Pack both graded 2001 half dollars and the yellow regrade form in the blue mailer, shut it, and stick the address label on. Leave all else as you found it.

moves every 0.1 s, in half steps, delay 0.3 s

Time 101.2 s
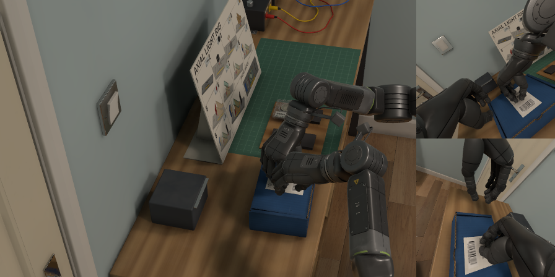C542 R534793541505600492426498433006t515537624i521556626m504560627r487556622l472559609e607783596 L533773517482595525589526463015t515468624i521438626m504438625r488438621l472436609e567759421

R521490501 L503498502
R535490496m500499501
R543496492m500499500
R535512494
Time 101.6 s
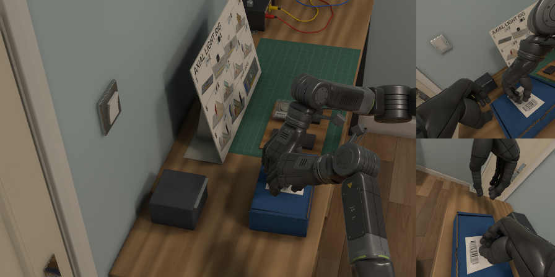C542 R536793541507599492426500433004t515537624i521556626m504557626r487556622l472559609e607783596 L532773517483595525589526461015t515468624i521438626m504438625r488438621l472436609e568759420

R517518499m500500499
R504518500
R504516500
hold
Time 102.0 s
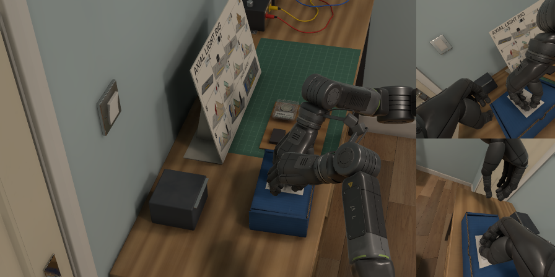C542 R542794540507599492425500433003t515537624i521556626m504555625r487556622l472559609e610786598 L533772517483595525589526462015t515468624i521438626m504438625r488438621l472436609e568758420

R503514502t500501500m500502502
Rm500503502
Ri500501499
Rm500503503
R503510502t500494500i500507499m500510503r500506500l500505500 Lt500506500i500494500m500494500r499494500l500494500
R503502502t500487500i500512501m500514503r500513500l499510500 Lt500511500i500488500m500489500r500490500l500489500
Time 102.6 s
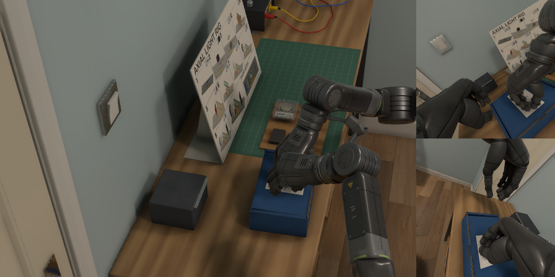C542 R542794540506599492425499433003t515538624i521555626m504554624r487556621l472559609e610786598 L533773517483595525589526462015t515468624i521438626m504438625r488438621l472436609e568759420

R504486509499504497500t500479499i500516501m500521502r500520500l500513500 Lt500516500i500484500m500485500r500488500l500487500
R502466523497510501500t500475499i500516501m500528502r500524499l500513501 Li500488500m500488500r500488500l501489500
R503446544496518502500t500486500i500512500m500524499r500514500l501512500 Lr500491500l501493500
R506434565495526504500t500495500m500507499r500505500l501510500
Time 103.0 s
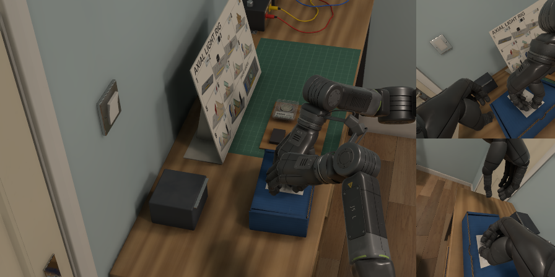C542 R542794540507599492425500433018t515530624i521564625m504560624r488564621l472566609e610786598 L533773517483595525589526462031t515476624i521430626m504430625r488431621l472428609e568759420

R508430581495532504500t500501501m500497500r500498501
R508434584494534506500
R506444573495530504500t500501500
R504458553498522503500t500501500
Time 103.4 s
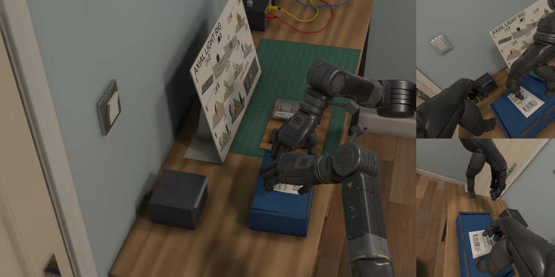C542 R542784550504599489417497445054t515513624i521579626m504584625r487582621l472581610e612782605 L533772517483595525589526462049t515485624i521421626m504421625r488420621l473419609e568758420

R502474530499512502500
R501488513500506500500
R503496502
hold
